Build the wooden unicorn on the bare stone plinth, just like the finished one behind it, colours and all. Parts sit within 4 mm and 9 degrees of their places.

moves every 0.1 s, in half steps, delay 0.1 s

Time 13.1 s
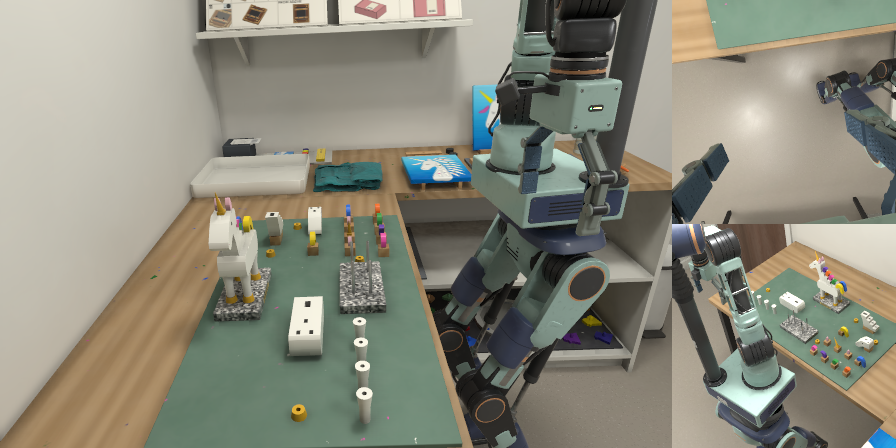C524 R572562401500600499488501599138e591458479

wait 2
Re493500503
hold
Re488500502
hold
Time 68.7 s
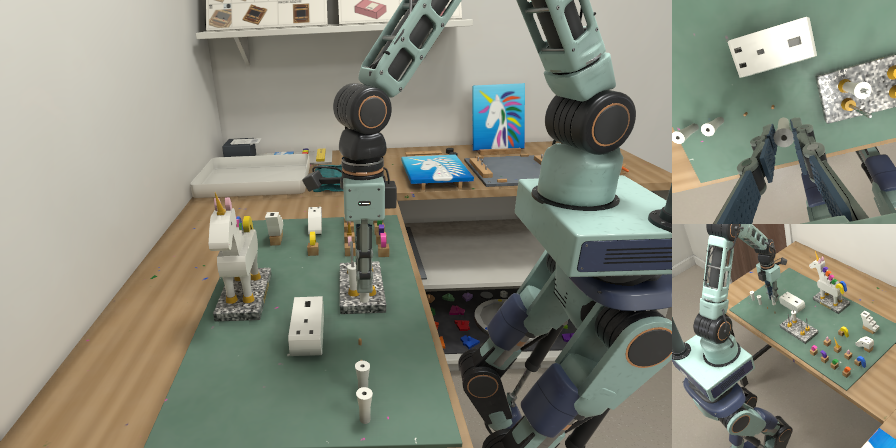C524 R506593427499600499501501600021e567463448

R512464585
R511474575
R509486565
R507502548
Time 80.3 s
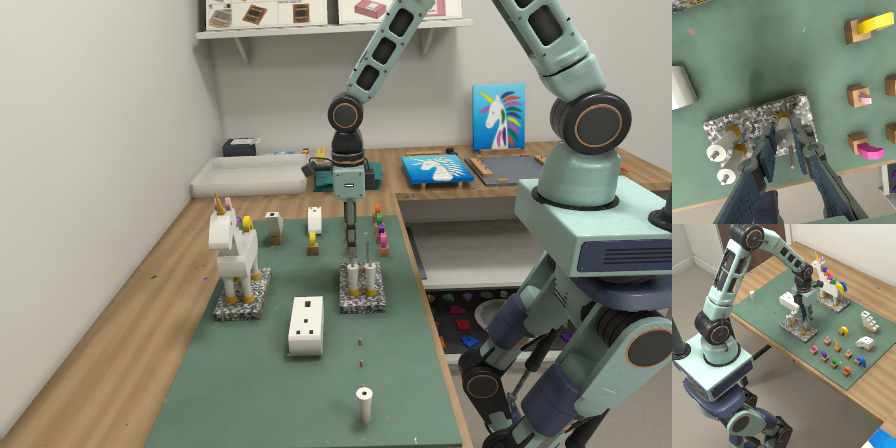C524 R501608469500600500501500600021e555470465

R500500500
hold
R500500500500500500518
hold
hold
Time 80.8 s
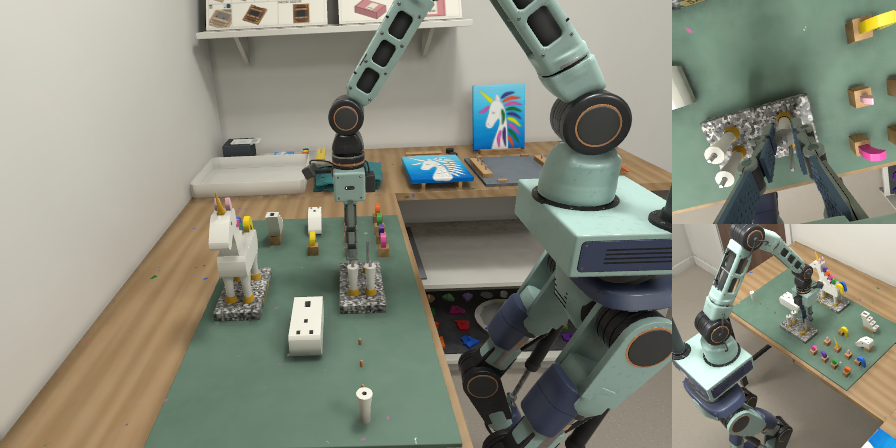C524 R501609469500600500501500600033e555470465

hold
R500498500
R500484500
R501470497
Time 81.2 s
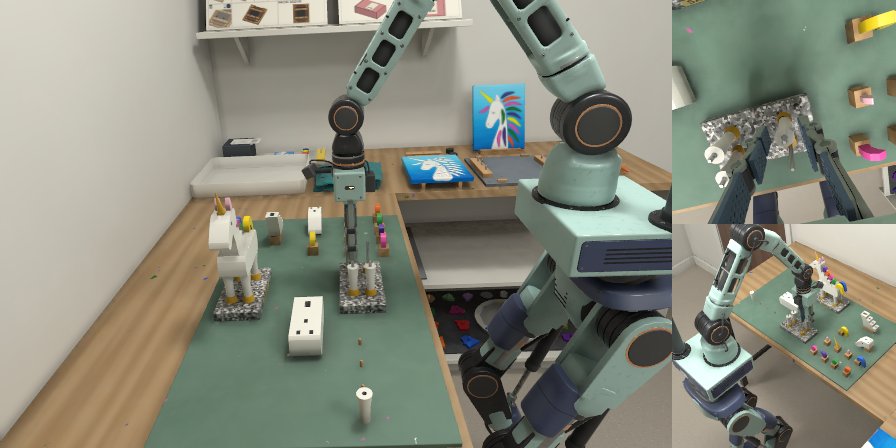C524 R501607469500600500501500600039e556469465

R501458491
R500454483
R500456470
R500462460
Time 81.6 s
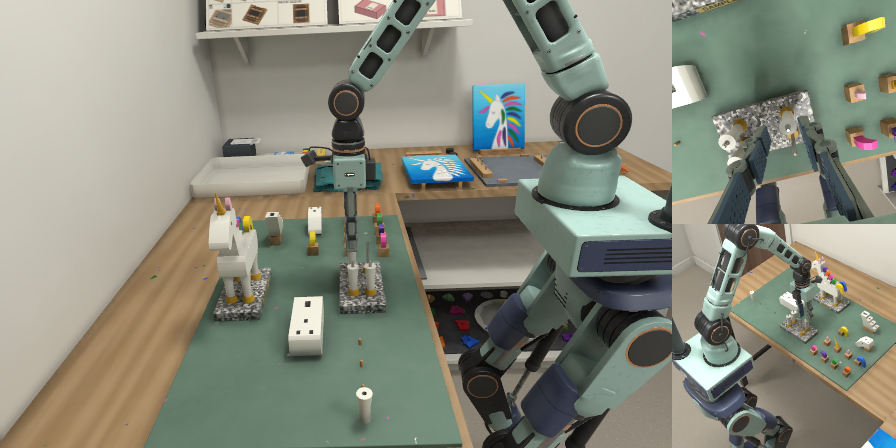C524 R501599467499600500501500600039e563465462

R500470449
R501476440
R501482427
R502488414
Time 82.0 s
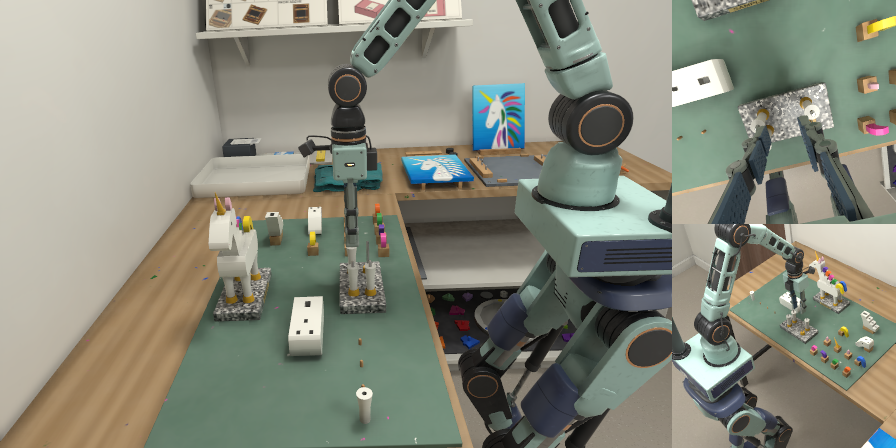C524 R501593455499600500501500600039e566463457

R500494404
R500498396
R501502389
R504504390
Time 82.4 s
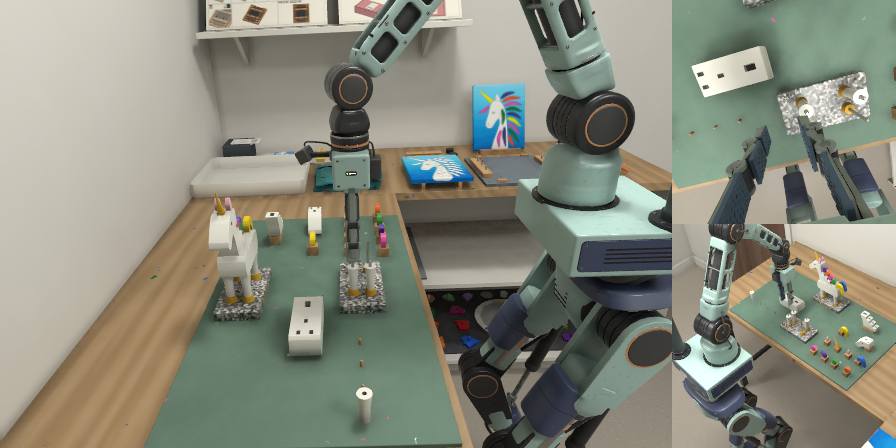C524 R501591433500600500501500600039e565464449

R502504390
R500504391
R501504389
R502506390
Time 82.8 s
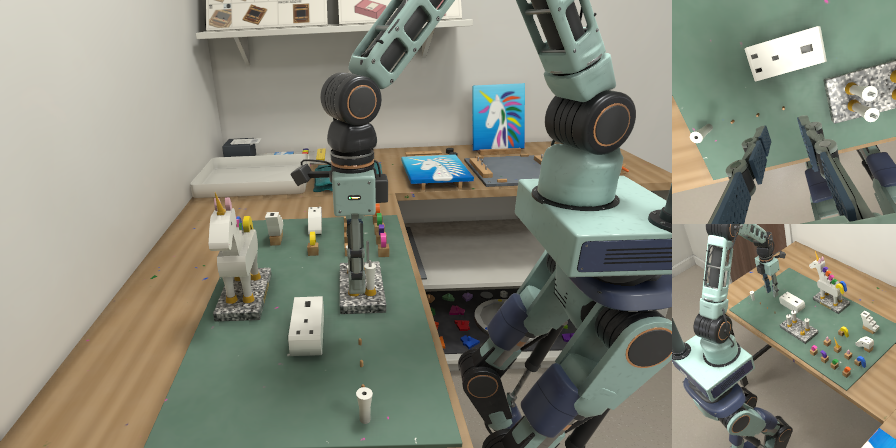C524 R502592409500600500501500600039e561468439

R501510395
R502514401
R501520410
R501528423
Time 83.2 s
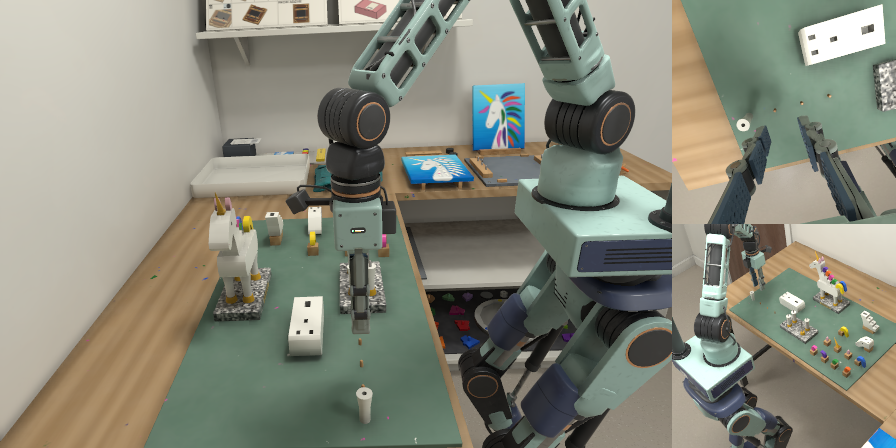C524 R502595386500600500501500600039e557474428

R502534442
R501536457
R499540475
R499544485
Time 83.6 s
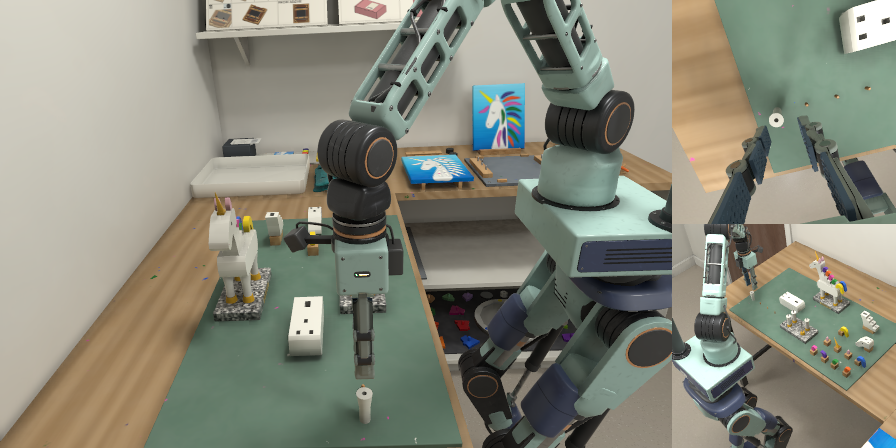C524 R502603374500600500501500600039e553480421

R500552494
R499556498
R500548500
R500534500
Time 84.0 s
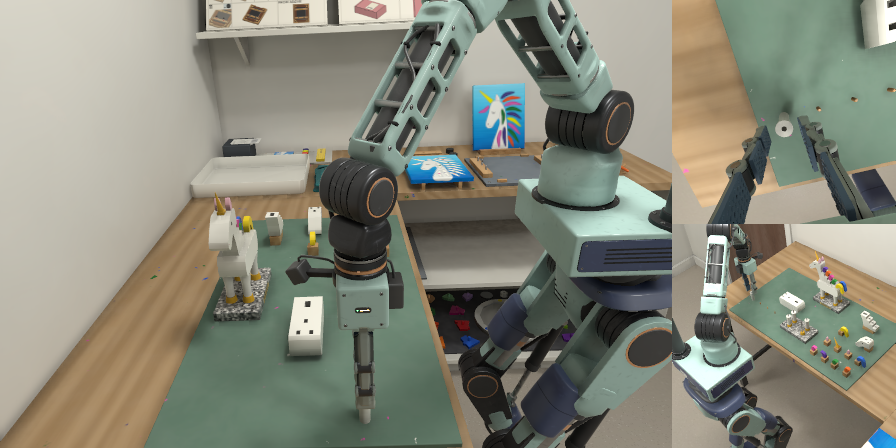C524 R502614373500600500501500600039e550486418

R501516502
hold
hold
R500500500
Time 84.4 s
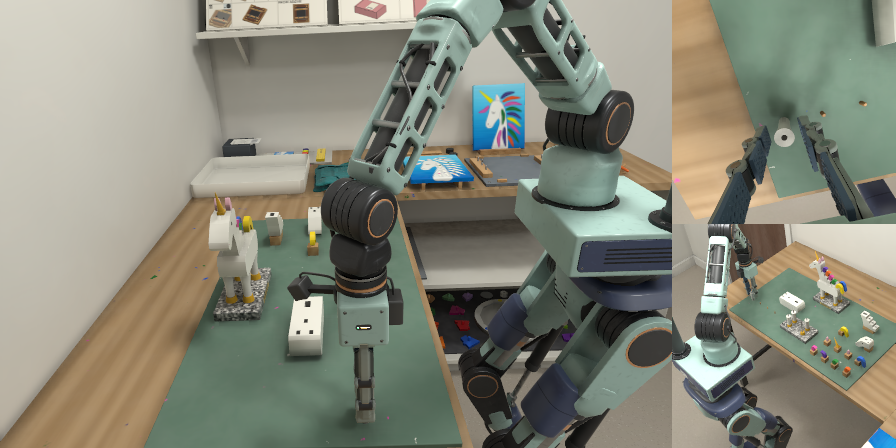C524 R502616374500600500501500600039e549487417

R500500500500500500477
hold
hold
hold
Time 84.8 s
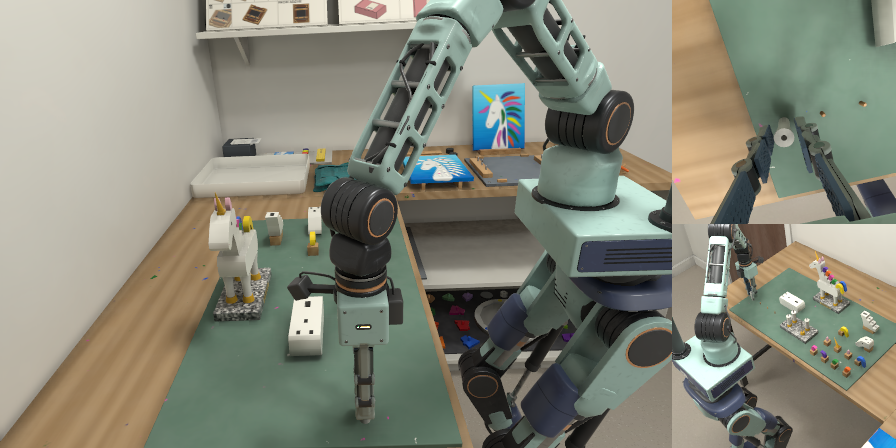C524 R502616374500600500501500600021e549487417

hold
hold
R500498500
R500486500
R501474502
